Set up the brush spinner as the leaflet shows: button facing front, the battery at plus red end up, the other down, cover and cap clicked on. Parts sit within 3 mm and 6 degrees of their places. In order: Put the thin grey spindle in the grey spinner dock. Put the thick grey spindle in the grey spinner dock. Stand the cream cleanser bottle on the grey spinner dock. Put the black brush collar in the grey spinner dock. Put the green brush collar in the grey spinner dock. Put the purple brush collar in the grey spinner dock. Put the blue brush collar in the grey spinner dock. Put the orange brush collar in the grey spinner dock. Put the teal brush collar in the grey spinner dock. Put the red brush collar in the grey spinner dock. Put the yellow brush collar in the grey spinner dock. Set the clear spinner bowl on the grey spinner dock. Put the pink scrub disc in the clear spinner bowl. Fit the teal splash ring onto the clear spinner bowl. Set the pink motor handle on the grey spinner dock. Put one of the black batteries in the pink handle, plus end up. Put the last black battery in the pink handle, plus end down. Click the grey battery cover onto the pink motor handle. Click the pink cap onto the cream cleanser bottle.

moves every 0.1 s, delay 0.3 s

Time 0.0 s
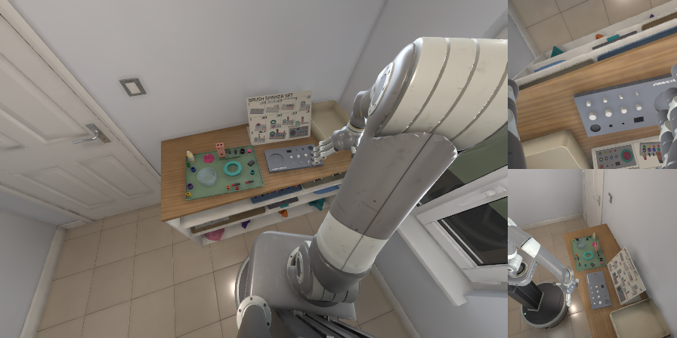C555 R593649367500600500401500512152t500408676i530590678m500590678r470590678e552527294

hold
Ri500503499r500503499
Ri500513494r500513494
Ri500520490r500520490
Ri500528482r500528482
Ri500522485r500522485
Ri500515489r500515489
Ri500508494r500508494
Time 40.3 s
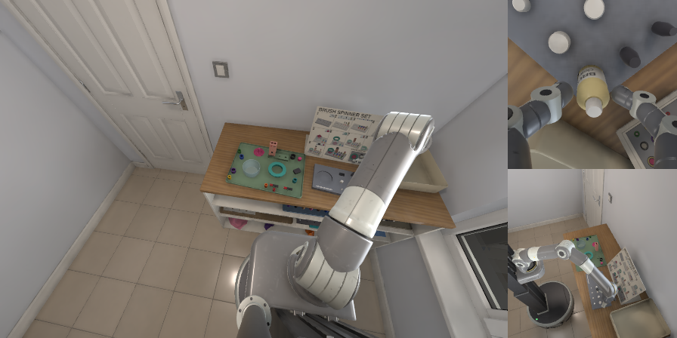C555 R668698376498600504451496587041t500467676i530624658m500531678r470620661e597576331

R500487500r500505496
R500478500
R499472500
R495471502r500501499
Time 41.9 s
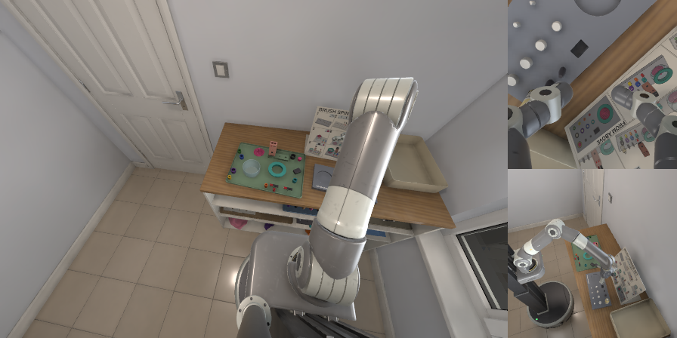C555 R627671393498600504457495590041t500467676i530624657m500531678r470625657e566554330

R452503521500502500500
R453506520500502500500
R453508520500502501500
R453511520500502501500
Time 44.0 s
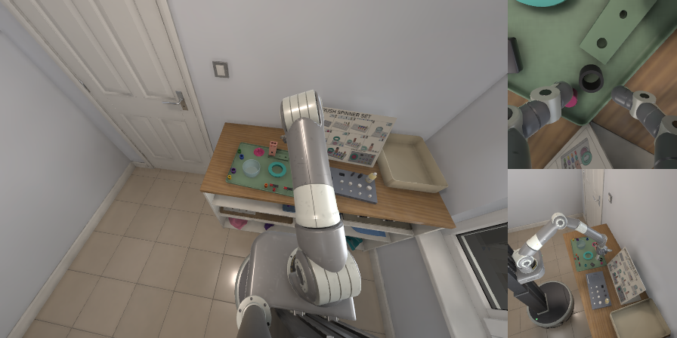C555 R565699419499600503466497594041t500467676i530624657m500531678r470625657e534571344

R501511500
R500511500
R500510500t500504500m500496500
R500507500t500505500m500495500
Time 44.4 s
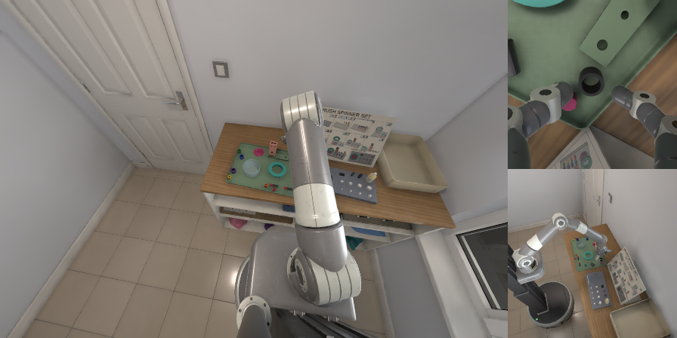C555 R565702419499600503466497594041t500467676i530624657m500531678r470625657e535573345

R500504500m500495500
Rt500505500m500495500
R500501500t500505500m500495500
Rt500505500m500495500
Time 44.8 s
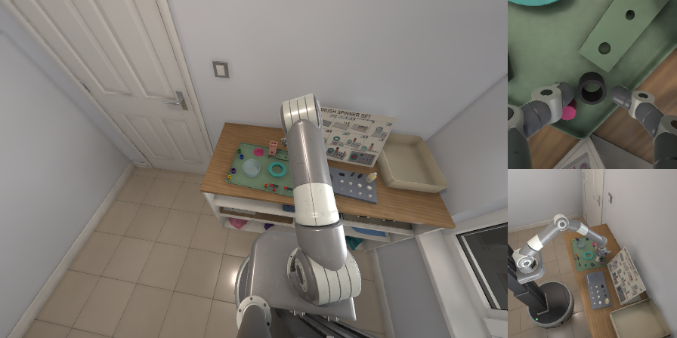C555 R565706419499600503466497594035t500470676i530624657m500528678r470625657e535575346

Rt500501500m500498500
Rt500504498i500497503m500492497r500497502
Rt500507497i500493506m500487495r500493506
R500499500t500509497i500493506m500485495r500493506
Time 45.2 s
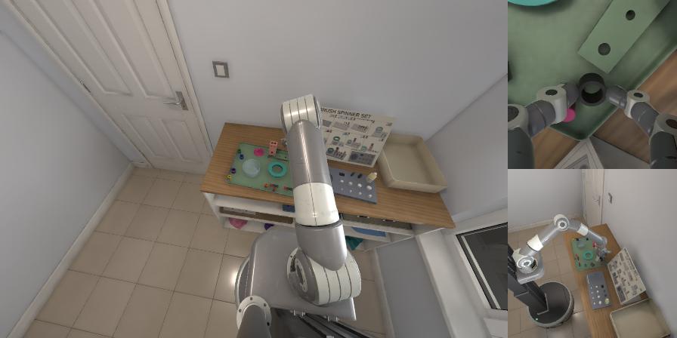C555 R565706419499600503466497594028t500473676i530624657m500525679r470625657e535575346

R501494500t500510497i500492506r500492506
R502488499500499500500i500492506r500492506
R508482495500497500500i500492506r500492506
R516478490500494500500i500492505r500492505
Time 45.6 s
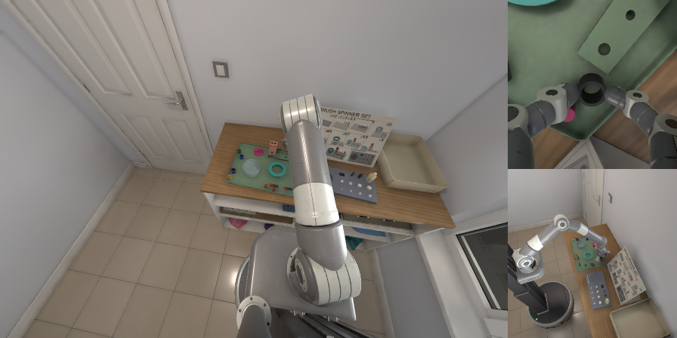C555 R565706419499600503466497594026t500474675i530619662m500523678r470619662e535575346

R526478485500491500500i500492505r500492505e514480490
R535481480500488500500i500492505r500492505e520480489
R541484476500486500500i500492505r500492505e526481489
R543487474499485500500i500492505r500492504
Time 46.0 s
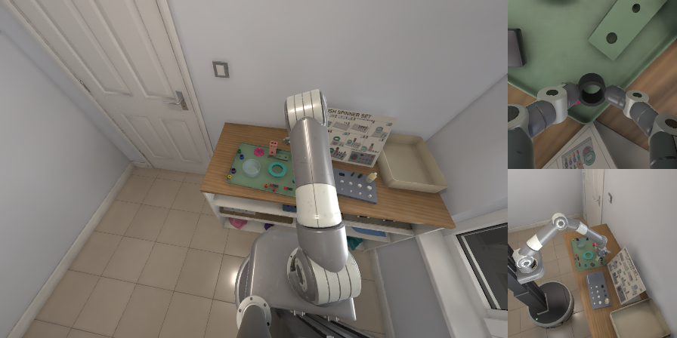C555 R570698416499600504460496592026t500474675i530609669m500523678r470609669e539567342

R544490473499485500500
R544492474499484500500
R545494474500484500500i500499500r500496501
R545495473500485500500
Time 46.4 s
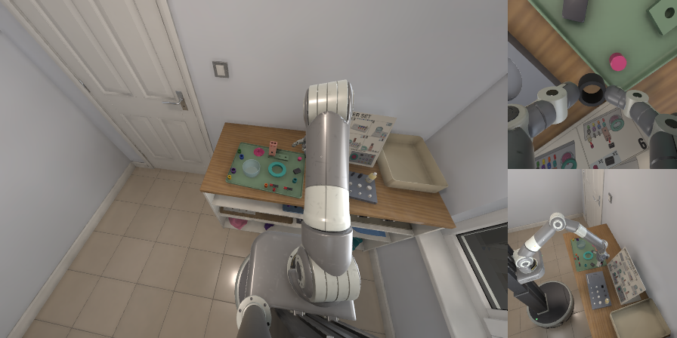C555 R588691406498600503441496580026t500474675i530600674m500523678r470599674e552559337

R545496474499485500500e529496490
R545497474499484500500i500498501e528498491
R544499474500484500500e529499490
R545499473500485500500
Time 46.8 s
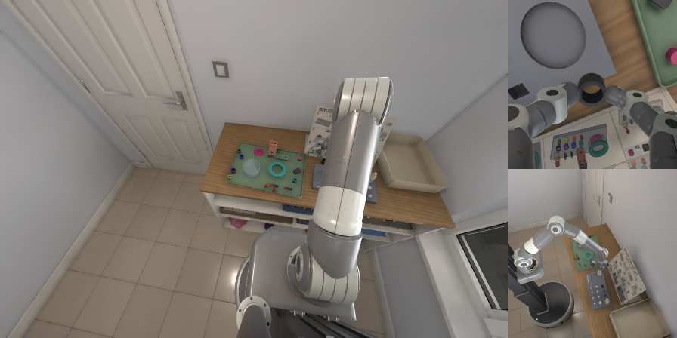C555 R608688394497600503423496563026t500474675i530598675m500523678r470595676e566555332

R546500473500485500500
R545502474500484500500
R545504474500484499500
R544505474500485499500
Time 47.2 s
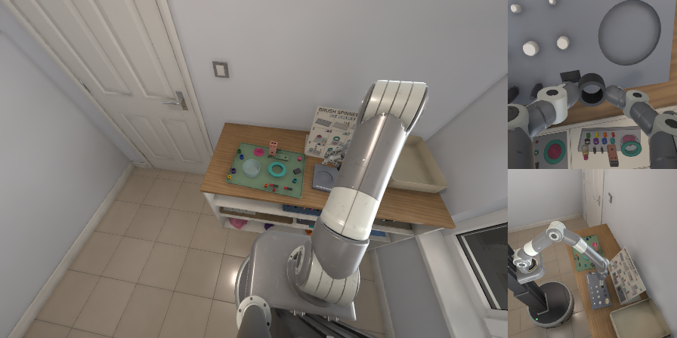C555 R628688382496600502409496542026t500474675i530596676m500523678r470594676e580555326

R542506475500486500500
R540508476500486500500e526512491
R533511481500489499500
R524513486500492499500
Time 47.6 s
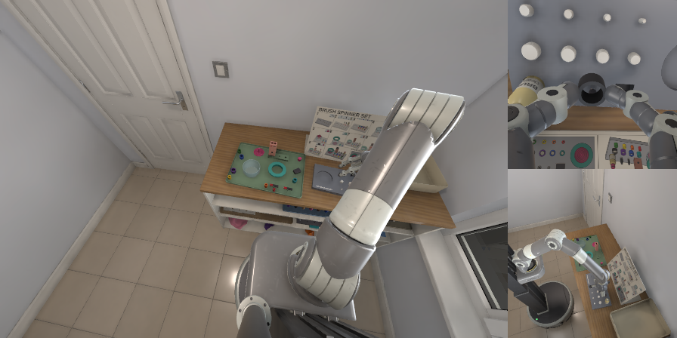C555 R648690371497600501402496519026t500474675i530596676m500523678r470594676e594559321

R513512492500495500500e518509492
R506511496e513506493
R502506498
R500502500500500499500
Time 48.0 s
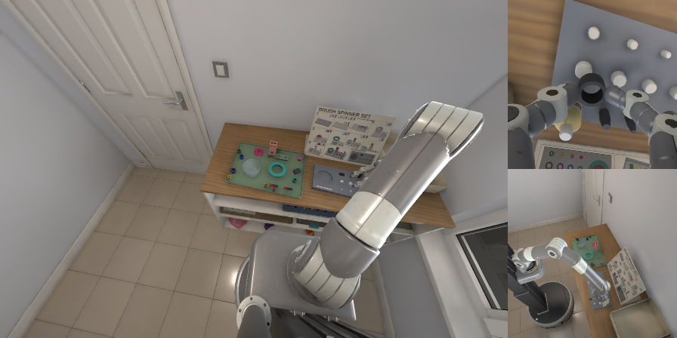C555 R662695363496600500400496502026t500474675i530596676m500523678r470594676e602564317

hold
hold
hold
R499500500500500501500
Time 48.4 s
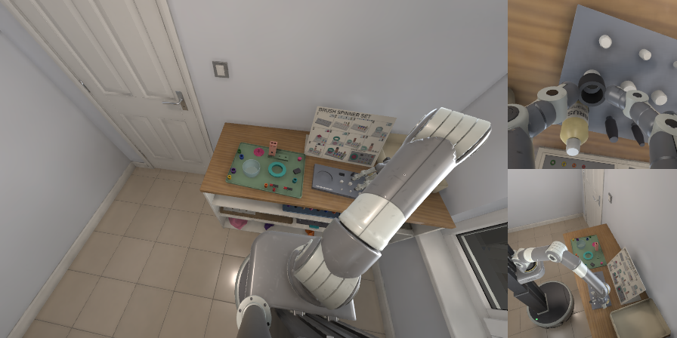C555 R662697362497600500400497502026t500474675i530596676m500523678r470594676e604565317

R499501500
R500502500
R500503500
R500503500
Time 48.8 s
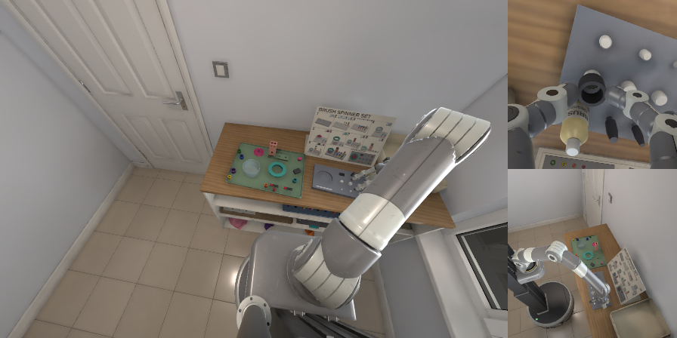C555 R662697362496600500400496502026t500474675i530596676m500523678r470594676e604565317

R500504500
R500504500
R500504500
R500504500
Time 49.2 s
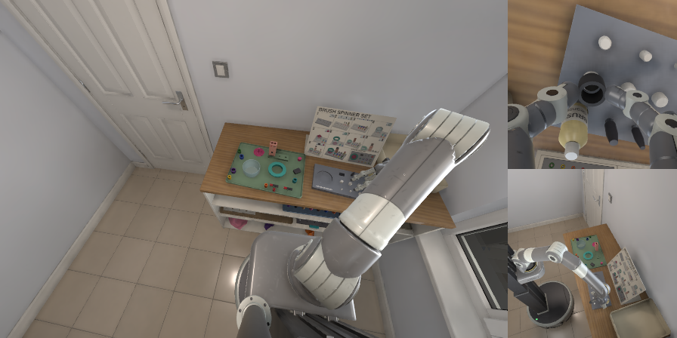C555 R662699362496600500400496502026t500474675i530596676m500523678r470594676e604566317

R500505500
R500505500
R500504500
hold
